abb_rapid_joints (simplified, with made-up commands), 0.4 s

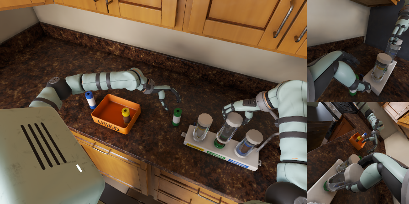R joints 83 64 -51 62 161 -119 -28, 549 -307 229, -1 0 -100, -3 100 0, 50, tips 12 8 105, 18 70 105, 3 71 105. L joints 81 43 -63 89 104 -42 64, 546 -67 186, -28 -71 -64, -93 37 0, 56, tips 12 -5 104, 18 -73 105, 3 -73 105. Torso joints 274. Base. Camera 78 -210 777, 57 29 -77, 46 -89 1
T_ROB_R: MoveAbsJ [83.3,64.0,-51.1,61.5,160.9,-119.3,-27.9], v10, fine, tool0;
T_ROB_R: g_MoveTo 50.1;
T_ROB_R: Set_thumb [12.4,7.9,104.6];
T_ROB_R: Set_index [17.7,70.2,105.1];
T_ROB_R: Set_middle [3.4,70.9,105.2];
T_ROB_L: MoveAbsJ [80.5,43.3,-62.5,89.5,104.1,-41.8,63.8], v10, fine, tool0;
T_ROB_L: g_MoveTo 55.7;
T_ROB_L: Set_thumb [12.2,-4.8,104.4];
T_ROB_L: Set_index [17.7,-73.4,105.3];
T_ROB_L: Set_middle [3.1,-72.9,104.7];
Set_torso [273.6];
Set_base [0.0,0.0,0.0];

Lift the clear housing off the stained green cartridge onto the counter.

T_ROB_R: MoveAbsJ [91.0,68.2,-51.6,64.0,157.8,-115.3,-11.8], v200, fine, tool0;
T_ROB_R: g_MoveTo 35.0;
T_ROB_R: Set_thumb [14.4,35.9,99.6];
T_ROB_R: Set_index [16.6,53.8,102.9];
T_ROB_R: Set_middle [4.2,61.1,103.3];
T_ROB_L: MoveAbsJ [80.5,43.3,-62.5,89.5,104.2,-41.8,63.8], v10, fine, tool0;
T_ROB_L: g_MoveTo 55.5;
T_ROB_L: Set_thumb [12.2,-4.7,104.4];
T_ROB_L: Set_index [17.7,-73.1,105.1];
T_ROB_L: Set_middle [3.1,-73.1,104.8];
Set_base [-0.1,0.0,0.0];
